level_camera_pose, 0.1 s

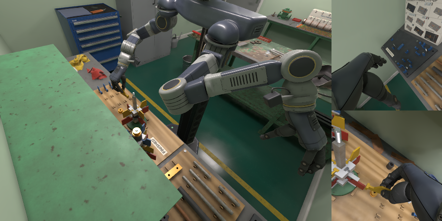R -219 601 702, 11 99 -8, -68 2 -74, 0, tips 15 38 125, 24 52 126, 6 54 125, -10 42 56, -22 41 51. L 353 368 200, 0 100 0, -52 0 86, 96, tips 15 12 123, 21 -106 124, 4 -106 125, -13 -107 122, -28 -104 102. Base. Camera 791, 5 74 68, 100 -7 0
R445650426511599492432502426000t500500500i500500500m500500500r500500500l500500500 L588592300500600500448500586096t500500500i500500500m500500500r500500500l500500500 B500500500

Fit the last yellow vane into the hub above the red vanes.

R453648415511599491429501430000t502515494i497491496m499494497l501500500
